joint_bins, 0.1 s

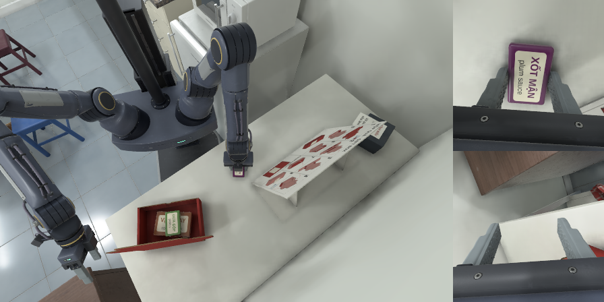R joints 10 29 13 99 -65 24 -47, 610 -243 171, 62 -2 -78, -78 -7 -62, 70. L joints -1 29 -19 126 -28 23 -4, 347 277 15, 0 0 -100, 25 97 0, 49. Torso joints 496. Base. Camera 670 210 920, -41 3 -91, 21 97 -6

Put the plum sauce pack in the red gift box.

128 128 128 128 128 128 128 163 128 129 128 128 128 127 128 91 128 128 128 128
